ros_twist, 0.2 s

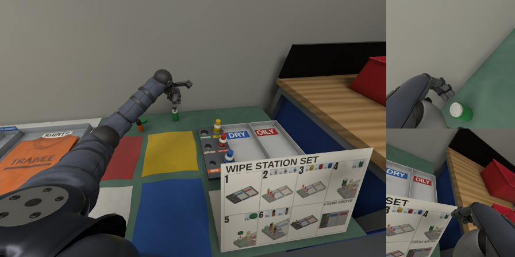R 390 -290 332, 0 0 -100, 100 0 0, 96, tips 15 -12 123, 21 106 124, 4 106 125, -13 107 122, -28 104 102. L 670 377 129, -1 0 -100, -96 -29 1, 55, tips 15 -12 125, 24 -82 125, 6 -81 126, -10 -40 66, -22 -39 59. Base. Head 24 44. Camera 125 34 566, 66 29 -69, 41 -91 0

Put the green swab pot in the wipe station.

right_twist: {linear: {x: 0.000, y: 0.000, z: 0.000}, angular: {x: 0.00, y: 0.00, z: 0.00}}
right_gripper: {position: 0.096}
right_thumb: {thumb_x: 0.000, thumb_y: 0.000, thumb_z: 0.000}
right_index: {index_x: 0.000, index_y: 0.000, index_z: 0.000}
right_middle: {middle_x: 0.000, middle_y: 0.000, middle_z: 0.000}
right_ring: {ring_x: 0.000, ring_y: 0.000, ring_z: 0.000}
right_little: {little_x: 0.000, little_y: 0.000, little_z: 0.000}
left_twist: {linear: {x: 0.052, y: 0.074, z: -0.046}, angular: {x: 0.00, y: -0.01, z: 0.42}}
left_gripper: {position: 0.055}
left_thumb: {thumb_x: 0.000, thumb_y: 0.000, thumb_z: 0.000}
left_index: {index_x: 0.000, index_y: 0.000, index_z: 0.000}
left_middle: {middle_x: 0.000, middle_y: 0.000, middle_z: 0.000}
left_ring: {ring_x: 0.000, ring_y: 0.000, ring_z: 0.000}
left_little: {little_x: 0.000, little_y: 0.000, little_z: 0.000}
cmd_vel: {linear: {x: 0.000, y: 0.000}, angular: {z: 0.00}}
head: {pan: 0.00, tilt: 0.00}
